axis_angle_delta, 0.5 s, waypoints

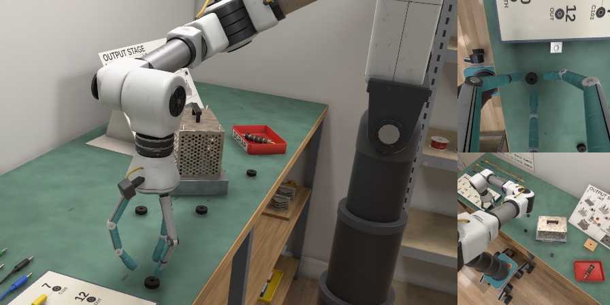R 341 194 50, 0 0 -100, 85 -53 0, 39, tips 0 -26 200, 23 13 199, -22 13 200. Base. Camera 8 906 560, 27 -89 -36, -94 -32 9

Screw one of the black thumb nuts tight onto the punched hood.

position: -0.7 -0.4 -3.7; rotation: 0.02 0.05 1.00 1.3; gripper: 3.2; thumb: 0.0 0.7 -0.1; index: -0.5 -0.3 0.0; middle: 0.4 -0.3 0.0
